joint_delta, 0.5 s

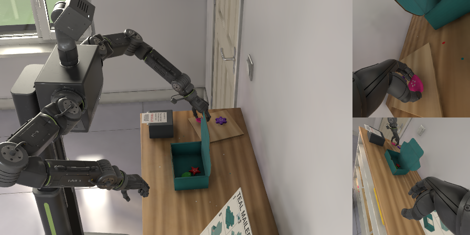R joints 51 112 -82 143 85 -22 -14, 299 -298 217, 4 4 -100, 74 67 5, 36, tips 13 15 104, 17 64 105, 4 63 105, -11 64 102, -23 66 92. L joints 42 67 -75 90 58 -22 -2, 503 366 41, 11 17 -98, -83 56 0, 38, tips 13 -14 105, 19 -65 105, 5 -63 105, -8 -33 49, -18 -33 44. Torso joints 894. Base. Camera 548 -1411 1397, -7 79 -60, 100 8 -2

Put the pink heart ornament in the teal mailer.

R500499501499499499501501t500499501i500499499m500499499r500499500l500500500 L488509513727322384650485t500488498i500502500m500510498r499498498l500499499 B500500500
